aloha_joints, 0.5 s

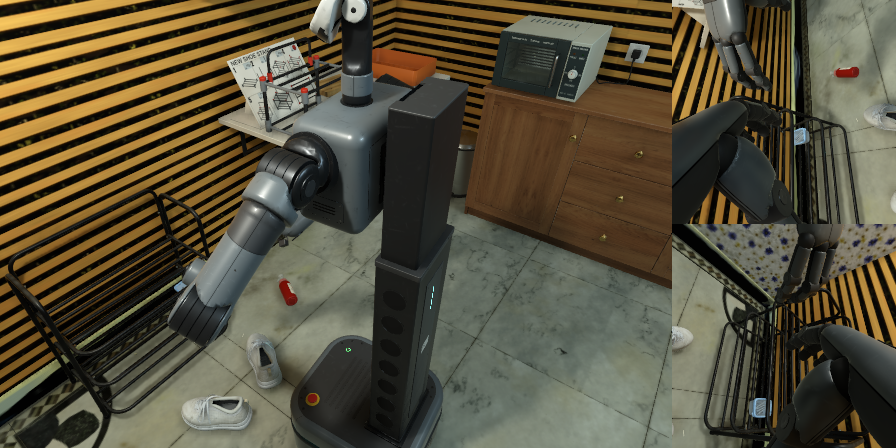R joints 20 29 -75 95 -14 -47 32, 455 14 680, 34 -23 -91, 57 82 1, 96, tips 17 -23 116, 30 116 117, 6 118 119, -19 118 115. L joints 4 60 -58 106 2 -19 10, 446 214 676, 35 19 -92, -47 89 1, 96, tips 17 23 117, 30 -117 117, 6 -117 119, -19 -117 115. Torso joints 655. Base. Camera -399 788 1642, 43 -67 -60, -85 -53 -2
[0.072, 1.049, -1.013, 1.843, 0.037, -0.339, 0.177, 1.00, 0.017, 0.023, 0.117, 0.030, -0.117, 0.117, 0.006, -0.117, 0.119, -0.019, -0.117, 0.115, 0.358, 0.510, -1.303, 1.651, -0.241, -0.820, 0.550, 1.00, 0.017, -0.023, 0.116, 0.030, 0.116, 0.117, 0.006, 0.118, 0.119, -0.019, 0.118, 0.115, 0.655, 0.000, 0.000, 0.000]

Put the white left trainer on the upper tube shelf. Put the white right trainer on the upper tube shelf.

[0.073, 1.065, -1.011, 1.865, 0.046, -0.348, 0.178, 1.00, 0.017, 0.023, 0.117, 0.030, -0.117, 0.118, 0.006, -0.117, 0.119, -0.019, -0.117, 0.115, 0.361, 0.516, -1.301, 1.670, -0.232, -0.832, 0.543, 1.00, 0.017, -0.023, 0.117, 0.031, 0.117, 0.117, 0.006, 0.117, 0.119, -0.019, 0.118, 0.115, 0.604, 0.000, 0.000, 0.000]
